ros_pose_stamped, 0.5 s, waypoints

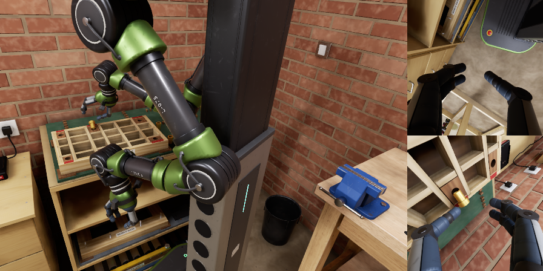R 605 19 991, 60 32 -74, 41 66 62, 51, tips 0 -35 145, 12 33 146, -12 33 147. L 134 229 834, 20 3 -98, -97 -15 -21, 32, tips 0 25 145, 12 -24 146, -12 -24 146. Base. Camera -417 563 1513, 51 -70 -49, -78 -62 7
right_pose: {position: {x: 0.6055, y: 0.0192, z: 0.9907}, orientation: {x: 0.311, y: 0.878, z: 0.269, w: 0.245}}
right_gripper: {position: 0.0506}
right_thumb: {thumb_x: 0.0000, thumb_y: -0.0349, thumb_z: 0.1449}
right_index: {index_x: 0.0115, index_y: 0.0332, index_z: 0.1465}
right_middle: {middle_x: -0.0115, middle_y: 0.0325, middle_z: 0.1465}
left_pose: {position: {x: 0.1338, y: 0.2290, z: 0.8345}, orientation: {x: -0.754, y: 0.649, z: -0.068, w: 0.078}}
left_gripper: {position: 0.0323}
left_thumb: {thumb_x: 0.0000, thumb_y: 0.0252, thumb_z: 0.1454}
left_index: {index_x: 0.0115, index_y: -0.0242, index_z: 0.1461}
left_middle: {middle_x: -0.0115, middle_y: -0.0242, middle_z: 0.1461}
base: {forward: 0.0000, left: 0.0000, turn_left: 0.000}

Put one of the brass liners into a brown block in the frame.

right_pose: {position: {x: 0.6094, y: 0.0177, z: 0.9902}, orientation: {x: 0.626, y: 0.685, z: 0.343, w: 0.148}}
right_gripper: {position: 0.0502}
right_thumb: {thumb_x: 0.0000, thumb_y: -0.0340, thumb_z: 0.1459}
right_index: {index_x: 0.0115, index_y: 0.0333, index_z: 0.1461}
right_middle: {middle_x: -0.0115, middle_y: 0.0326, middle_z: 0.1462}
left_thumb: {thumb_x: 0.0000, thumb_y: 0.0252, thumb_z: 0.1453}
left_index: {index_x: 0.0115, index_y: -0.0245, index_z: 0.1462}
left_middle: {middle_x: -0.0115, middle_y: -0.0245, middle_z: 0.1462}
base: {forward: -0.0001, left: 0.0000, turn_left: 0.000}
